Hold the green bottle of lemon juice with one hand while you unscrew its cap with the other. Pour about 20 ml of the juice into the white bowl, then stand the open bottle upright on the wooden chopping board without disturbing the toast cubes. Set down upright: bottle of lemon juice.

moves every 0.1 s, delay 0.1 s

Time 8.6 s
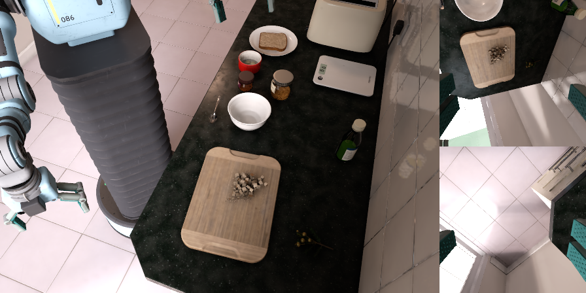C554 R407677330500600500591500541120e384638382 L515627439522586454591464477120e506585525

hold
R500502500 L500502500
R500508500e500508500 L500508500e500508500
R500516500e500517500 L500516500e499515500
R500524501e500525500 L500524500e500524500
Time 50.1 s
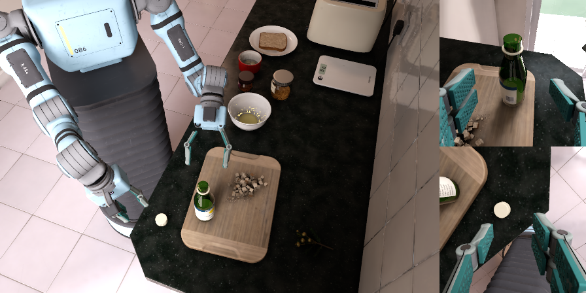C554 R444697345526597503412525460046e397663390 L490690374491545411400500510085e482706466

hold
hold
hold
hold
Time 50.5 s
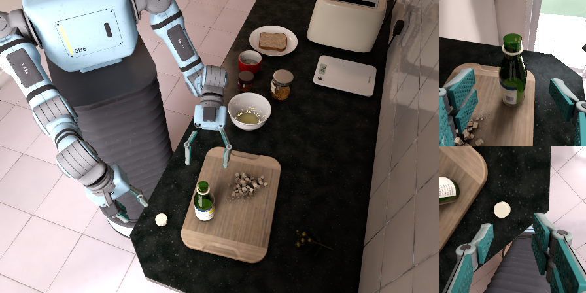C554 R444697345526597503412525460046e397663390 L490690374491545411400500510085e482706466

hold
hold
hold
hold
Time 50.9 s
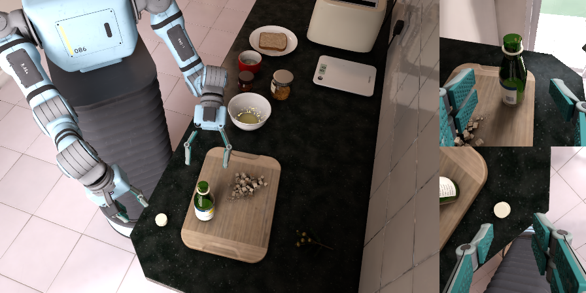C554 R444697345526597503412525460046e397663390 L490690374491545411400500510085e482706466

done
